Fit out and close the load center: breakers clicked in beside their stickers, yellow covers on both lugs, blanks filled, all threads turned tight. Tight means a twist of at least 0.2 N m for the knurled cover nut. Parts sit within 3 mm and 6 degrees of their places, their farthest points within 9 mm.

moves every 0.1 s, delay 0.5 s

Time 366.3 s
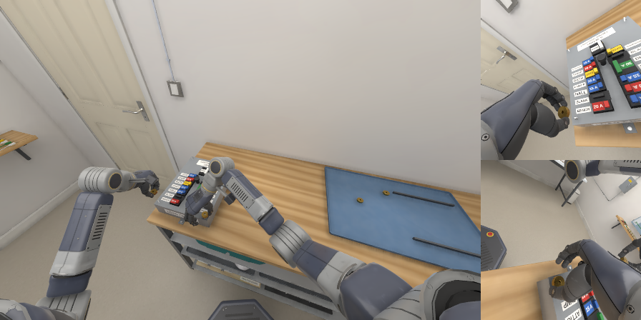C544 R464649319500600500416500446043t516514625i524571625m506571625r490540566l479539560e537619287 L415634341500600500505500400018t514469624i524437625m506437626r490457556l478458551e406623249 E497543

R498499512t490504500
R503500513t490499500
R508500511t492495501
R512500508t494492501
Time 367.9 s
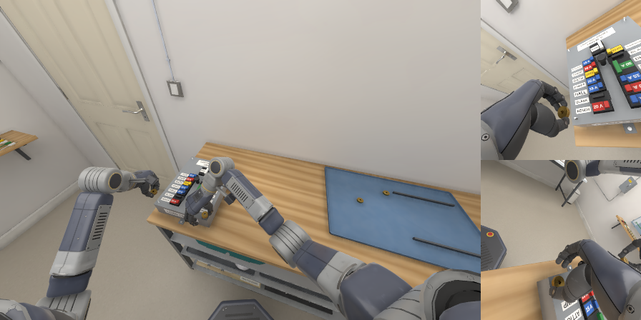C544 R464648319500600500416500446043t516513625i524571625m506571625r490540566l479539560e537620287 L415634341500600500505500400018t514469624i524437625m506437625r490457556l478458551e406623249 E497543

R498499512t490503500
R503499513t489499500
R508500512t490495501
R512500508t492492501
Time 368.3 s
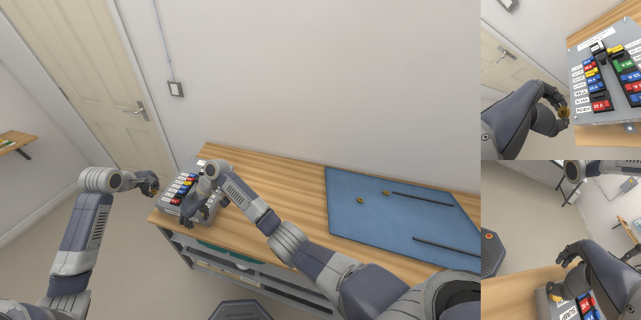C544 R460649319500600499416500446036t524520624i524571625m506571625r490540566l479539560e534618288 L415634341500600500505500400018t514469624i524437625m506437625r490457556l478458551e406623249 E497543

R515500504t496489502
R515501498t500488502
R513501493t503488502
R510500489t508491502
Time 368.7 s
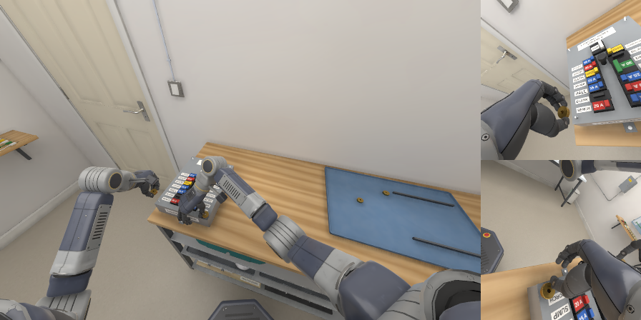C544 R459648323500600500416500446025t516531623i524571625m506571625r490540566l479539560e534615290 L416634341500600500505500400018t514469624i524437625m506437625r490457556l478458551e407623249 E497543

R506500487t510496501
R501500487t511501501
R497500488t509506500
R497499493t505508499
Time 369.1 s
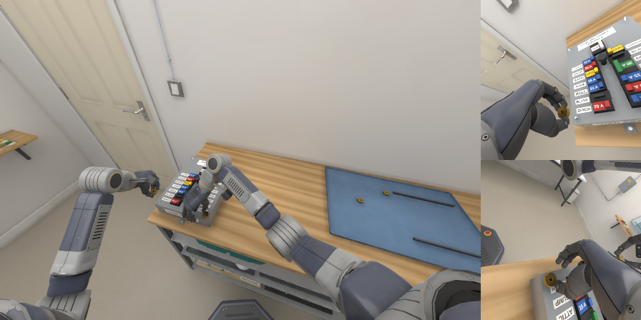C544 R464648324499600500416499446034t505522624i524571625m506571625r490540566l479539560e537617289 L416634341500600500505500400018t514469624i524437625m506437625r490457556l478458551e407623249 E497543

R499499497t502509499
Rt499508499
hold
R501500499t497504500
